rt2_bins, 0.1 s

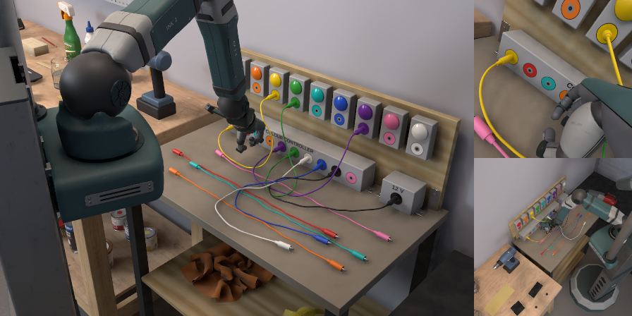R 511 363 894, -6 18 -98, 92 38 1, 8, tips 18 31 106, 18 63 108, 6 44 74. Base. Camera -62 -852 1656, 35 79 -51, 91 -41 -1

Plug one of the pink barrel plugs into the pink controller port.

0 126 128 127 128 128 128 235 128 128 128 128 128 128 128 128 128 128 128 128
